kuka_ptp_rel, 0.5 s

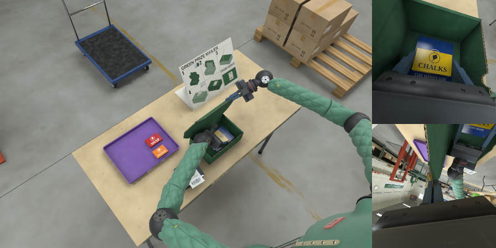R joints 37 53 -35 98 -75 56 91, 828 -289 278, 31 82 -49, -84 0 -54, 2. L joints 62 16 -92 77 -80 33 -47, 777 -228 28, 1 -77 -64, -100 -1 0, 89. Torso joints 795. Base. Camera 335 470 1393, 39 -37 -84, -65 -76 3

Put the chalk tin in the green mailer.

R: PTP_REL {A1 -9.81, A2 -0.77, A3 7.15, A4 4.24, A5 -0.64, A6 -10.87, A7 -19.20}
R: GRIP(0.0)
L: PTP_REL {A1 -0.05, A2 -0.04, A3 0.03, A4 -0.11, A5 0.06, A6 0.03, A7 -0.12}
L: GRIP(79.0)
